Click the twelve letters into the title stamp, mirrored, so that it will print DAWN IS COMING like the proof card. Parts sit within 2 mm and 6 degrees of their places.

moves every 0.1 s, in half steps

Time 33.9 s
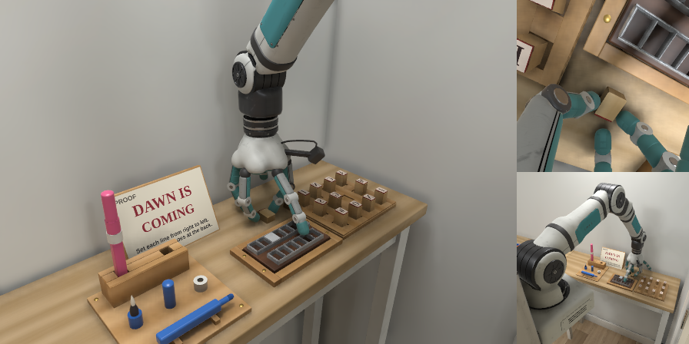C527 R502602411504600495404502473029t500482646i611464630m512517648r483523647l388464629e539470350

Rm496493500r500501500
Rm496493499
Rm493491497r500499500
Rm492489494
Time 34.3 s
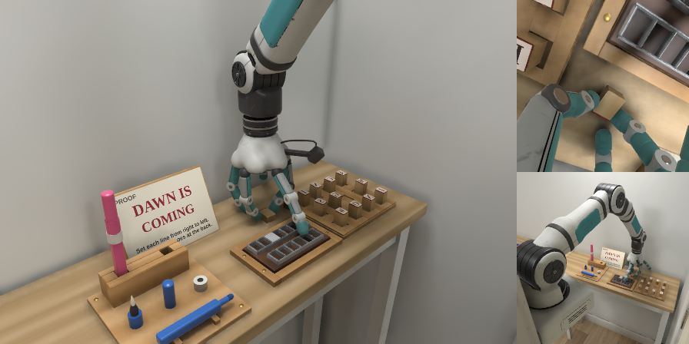C527 R502602411504600495404502473026t500480647i611464630m508512649r483524647l388464629e539470350

Rm493491494
Rt500503499m498495496
R504500497500498500500t500506498m502498498r499499499
R507496491500488500500t500509496m506501499
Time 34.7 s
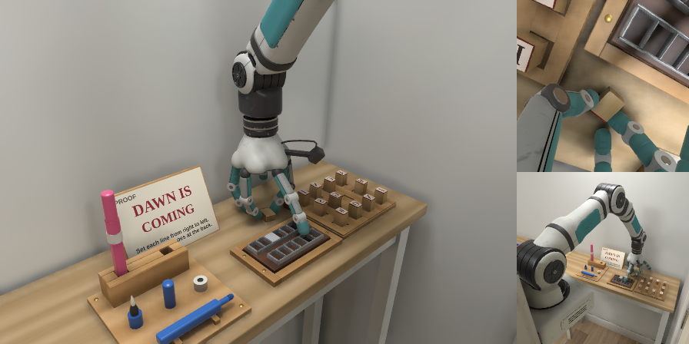C527 R502602411504600495404502471025t500481647i611464630m507512647r483523646l388464629e539470350

R512492484500478500500t500510496m508501500r499499499
R514490482500474502500t500508496m506498498
R514490482500476502500t500505497m500494497r500501501
R512494486500484500500
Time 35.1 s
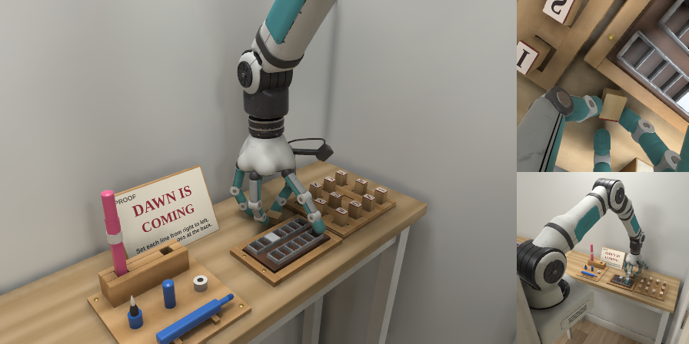C527 R505601407504600496411502455027t500487645i611464630m516515648r483523646l388464629e540466349

R510498488
R509502491
R509502493
R507496495
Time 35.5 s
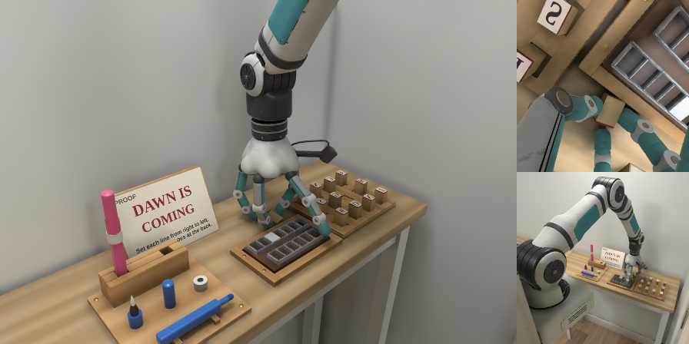C527 R506601406504600496411502454026t500486644i611464630m515515647r483523647l388464629e540465349

R505492495
R505492495
R505492495
R507494495
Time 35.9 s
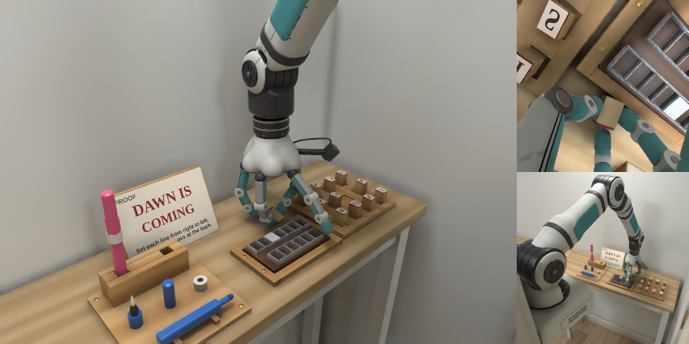C527 R506600405504600496411502454026t500486644i611464630m515515647r483523647l388464629e541463348

R507494495
R505494495
R505496495
R507496495
